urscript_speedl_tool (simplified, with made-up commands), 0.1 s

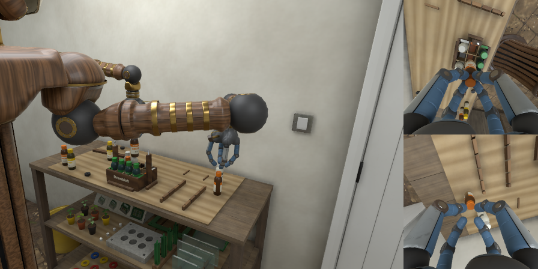R 109 486 1107, -9 99 4, -5 -5 100, 31, tips 0 -26 178, 26 -1 179, 0 25 179, -26 0 179. L -304 399 1197, 0 100 0, 55 0 -84, 19, tips 0 18 179, 19 0 178, 0 -21 179, -20 0 179. Base. Camera 1497, 1 30 95, 100 -5 0

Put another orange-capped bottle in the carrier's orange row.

right: speedl(in_tool([0.001, -0.006, 0.061, 0.00, 0.00, 0.00]), a=5)
right: rq_move(212)
right: set_thumb([0.000, -0.009, 0.000])
right: set_index([0.009, 0.005, 0.000])
right: set_middle([0.000, 0.020, -0.002])
right: set_ring([-0.018, 0.000, -0.002])
left: speedl(in_tool([0.003, 0.004, 0.035, 0.05, -0.04, 0.00]), a=5)
left: rq_move(249)
left: set_thumb([0.000, 0.000, 0.000])
left: set_index([0.000, 0.000, 0.000])
left: set_middle([0.000, 0.000, 0.000])
left: set_ring([0.000, 0.000, 0.000])
set_base([0.000, 0.000, 0.00])
